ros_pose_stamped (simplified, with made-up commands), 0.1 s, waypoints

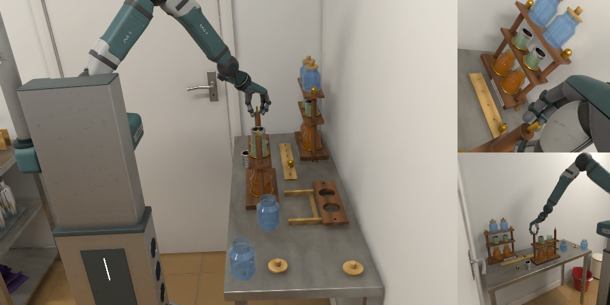R 383 -477 276, 4 -1 -100, 50 -86 2, 25, tips 15 27 125, 24 68 126, 6 65 125. Base. Camera -1138 -473 847, 90 7 -43, 4 -100 -9
pose: {position: {x: 0.3832, y: -0.4765, z: 0.2759}, orientation: {x: 0.965, y: 0.260, z: 0.019, w: 0.008}}
gripper: {position: 0.0246}
thumb: {thumb_x: 0.0151, thumb_y: 0.0268, thumb_z: 0.1245}
index: {index_x: 0.0239, index_y: 0.0676, index_z: 0.1259}
middle: {middle_x: 0.0060, middle_y: 0.0653, middle_z: 0.1253}
base: {forward: 0.0000, left: 0.0000, turn_left: 0.000}

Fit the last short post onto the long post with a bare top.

pose: {position: {x: 0.3857, y: -0.4740, z: 0.3028}, orientation: {x: 0.965, y: 0.261, z: 0.020, w: 0.007}}
gripper: {position: 0.0647}
thumb: {thumb_x: 0.0151, thumb_y: 0.0058, thumb_z: 0.1245}
index: {index_x: 0.0239, index_y: 0.0876, index_z: 0.1249}
middle: {middle_x: 0.0060, middle_y: 0.0873, middle_z: 0.1253}
base: {forward: 0.0002, left: 0.0000, turn_left: -0.001}
